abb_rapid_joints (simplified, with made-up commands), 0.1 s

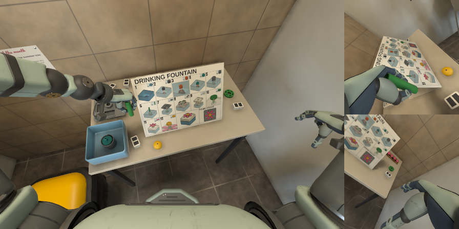R joints 144 10 -75 128 -66 -3 -47, 341 -446 259, 0 0 -100, 100 0 0, 81, tips 13 -11 103, 20 89 104, 5 90 105, -8 34 56. L joints 147 25 3 121 -12 -9 -65, 461 170 216, 1 0 -100, -60 80 -1, 12, tips 13 -27 104, 20 -53 105, 5 -50 104, -8 -36 47. Torso joints 781. Base. Head 0 57. Camera 124 -1 700, 54 0 -84, 0 -100 0
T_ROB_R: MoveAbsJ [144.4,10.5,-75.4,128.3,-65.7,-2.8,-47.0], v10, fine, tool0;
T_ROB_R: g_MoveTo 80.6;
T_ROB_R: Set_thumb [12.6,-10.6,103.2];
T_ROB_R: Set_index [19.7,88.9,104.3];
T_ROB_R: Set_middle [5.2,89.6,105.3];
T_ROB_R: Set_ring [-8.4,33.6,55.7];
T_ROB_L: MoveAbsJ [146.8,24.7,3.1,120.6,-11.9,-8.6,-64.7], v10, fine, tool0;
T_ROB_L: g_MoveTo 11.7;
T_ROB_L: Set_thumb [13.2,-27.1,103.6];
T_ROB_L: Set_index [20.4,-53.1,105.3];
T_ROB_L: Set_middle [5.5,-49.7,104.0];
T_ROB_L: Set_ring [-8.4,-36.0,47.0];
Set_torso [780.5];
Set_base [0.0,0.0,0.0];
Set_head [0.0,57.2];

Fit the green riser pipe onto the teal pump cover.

T_ROB_R: Set_thumb [12.5,-10.3,103.3];
T_ROB_R: Set_index [19.3,89.0,104.3];
T_ROB_R: Set_middle [4.8,89.6,105.3];
T_ROB_R: Set_ring [-8.5,33.9,55.5];
T_ROB_L: MoveAbsJ [146.2,29.5,-3.3,121.8,-14.3,-9.8,-74.1], v300, fine, tool0;
T_ROB_L: g_MoveTo 0.0;
T_ROB_L: Set_thumb [14.7,-37.6,100.8];
T_ROB_L: Set_index [18.8,-44.3,102.4];
T_ROB_L: Set_middle [5.4,-47.6,103.0];
T_ROB_L: Set_ring [-8.3,-36.1,46.9];
Set_head [-0.2,57.1];
